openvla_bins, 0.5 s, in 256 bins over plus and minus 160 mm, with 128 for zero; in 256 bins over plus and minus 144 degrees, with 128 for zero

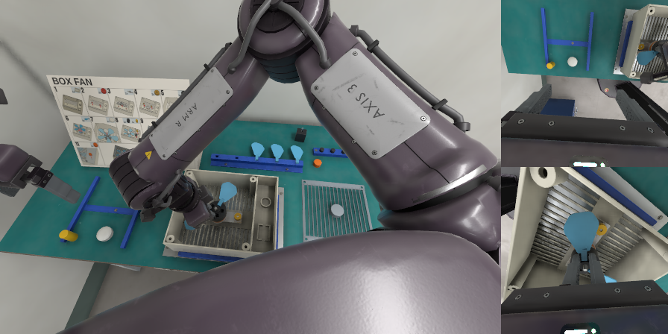R -116 122 588, 22 41 88, -49 -74 46, 15. L -380 46 386, 0 53 85, 99 10 -6, 110. Base. Camera 650, 0 -53 -85

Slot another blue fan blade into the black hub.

152 77 115 128 141 147 34 128 128 128 128 128 128 255 128 128 128
